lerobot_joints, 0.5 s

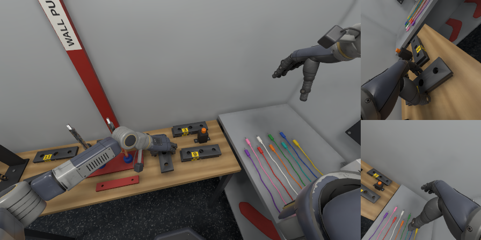R joints 84 87 -46 98 85 -98 11, 418 -420 1147, 0 0 -100, 100 0 0, 96, tips 15 -12 123, 21 106 124, 4 106 125, -13 107 122, -28 104 102. L joints 30 55 -90 82 74 -48 -48, 482 -22 788, 22 -4 -98, -1 100 -4, 68, tips 15 -5 125, 24 -89 126, 6 -88 125, -10 -40 66, -21 -39 59. Torso joints 557. Base. Head -12 48. Camera 110 -19 1417, 66 -14 -74, -22 -98 0
{"right_j1.pos": 84.1, "right_j2.pos": 87.3, "right_j3.pos": -46.2, "right_j4.pos": 98.3, "right_j5.pos": 85.4, "right_j6.pos": -97.5, "right_j7.pos": 10.7, "right_grip.pos": 100, "right_thumb_x.pos": 15.0, "right_thumb_y.pos": -12.0, "right_thumb_z.pos": 123.1, "right_index_x.pos": 21.1, "right_index_y.pos": 105.6, "right_index_z.pos": 124.2, "right_middle_x.pos": 4.0, "right_middle_y.pos": 106.3, "right_middle_z.pos": 125.3, "right_ring_x.pos": -12.5, "right_ring_y.pos": 106.7, "right_ring_z.pos": 121.6, "right_little_x.pos": -28.1, "right_little_y.pos": 104.4, "right_little_z.pos": 102.2, "left_j1.pos": 30.1, "left_j2.pos": 54.8, "left_j3.pos": -90.2, "left_j4.pos": 81.7, "left_j5.pos": 73.5, "left_j6.pos": -47.5, "left_j7.pos": -48.3, "left_grip.pos": 71, "left_thumb_x.pos": 14.7, "left_thumb_y.pos": -5.2, "left_thumb_z.pos": 124.6, "left_index_x.pos": 23.7, "left_index_y.pos": -88.6, "left_index_z.pos": 125.8, "left_middle_x.pos": 5.9, "left_middle_y.pos": -88.0, "left_middle_z.pos": 125.4, "left_ring_x.pos": -9.7, "left_ring_y.pos": -40.4, "left_ring_z.pos": 65.9, "left_little_x.pos": -21.5, "left_little_y.pos": -39.1, "left_little_z.pos": 59.4, "t1.pos": 556.7, "forward.pos": 0.0, "left.pos": 0.0, "turn_left.pos": 0.0, "pan.pos": -12.5, "tilt.pos": 47.7}

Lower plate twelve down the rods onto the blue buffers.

{"right_j1.pos": 84.1, "right_j2.pos": 87.3, "right_j3.pos": -46.2, "right_j4.pos": 98.3, "right_j5.pos": 85.4, "right_j6.pos": -97.5, "right_j7.pos": 10.8, "right_grip.pos": 100, "right_thumb_x.pos": 14.9, "right_thumb_y.pos": -12.0, "right_thumb_z.pos": 123.1, "right_index_x.pos": 21.1, "right_index_y.pos": 105.6, "right_index_z.pos": 124.2, "right_middle_x.pos": 3.9, "right_middle_y.pos": 106.3, "right_middle_z.pos": 125.3, "right_ring_x.pos": -12.6, "right_ring_y.pos": 106.7, "right_ring_z.pos": 121.6, "right_little_x.pos": -28.2, "right_little_y.pos": 104.3, "right_little_z.pos": 102.2, "left_j1.pos": 30.2, "left_j2.pos": 54.8, "left_j3.pos": -90.2, "left_j4.pos": 81.8, "left_j5.pos": 73.5, "left_j6.pos": -47.6, "left_j7.pos": -48.3, "left_grip.pos": 38, "left_thumb_x.pos": 14.7, "left_thumb_y.pos": -17.7, "left_thumb_z.pos": 124.7, "left_index_x.pos": 23.7, "left_index_y.pos": -78.0, "left_index_z.pos": 125.3, "left_middle_x.pos": 5.9, "left_middle_y.pos": -77.3, "left_middle_z.pos": 125.6, "left_ring_x.pos": -9.8, "left_ring_y.pos": -40.6, "left_ring_z.pos": 65.6, "left_little_x.pos": -20.9, "left_little_y.pos": -39.0, "left_little_z.pos": 58.9, "t1.pos": 556.7, "forward.pos": 0.1, "left.pos": -0.1, "turn_left.pos": 0.0, "pan.pos": -12.5, "tilt.pos": 47.7}
